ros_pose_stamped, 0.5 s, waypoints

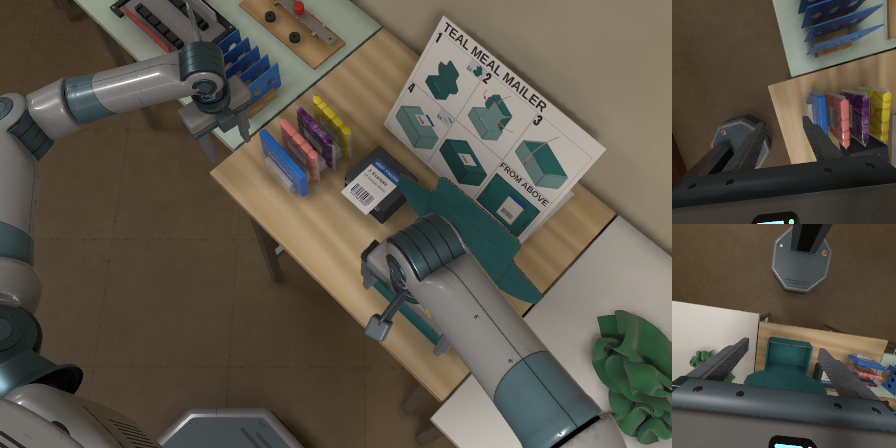R 516 -86 413, 0 0 -100, 0 100 0, 128. L 572 428 179, -1 -1 -100, 99 -12 -1, 68. Base. Camera 291 -187 1333, 25 27 -93, 71 -70 -1
right_pose: {position: {x: 0.5159, y: -0.0863, z: 0.4133}, orientation: {x: 0.000, y: -1.000, z: 0.001, w: 0.001}}
right_gripper: {position: 0.1280}
left_pose: {position: {x: 0.5724, y: 0.4280, z: 0.1793}, orientation: {x: 0.749, y: 0.662, z: -0.006, w: 0.001}}
left_gripper: {position: 0.0680}
base: {forward: 0.0000, left: 0.0000, turn_left: 0.000}

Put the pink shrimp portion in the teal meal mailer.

right_pose: {position: {x: 0.5151, y: -0.0866, z: 0.4136}, orientation: {x: 0.000, y: -1.000, z: 0.001, w: 0.001}}
left_pose: {position: {x: 0.6867, y: 0.3753, z: 0.1648}, orientation: {x: 0.745, y: 0.667, z: -0.003, w: 0.000}}
left_gripper: {position: 0.0326}
base: {forward: -0.0001, left: 0.0004, turn_left: 0.000}
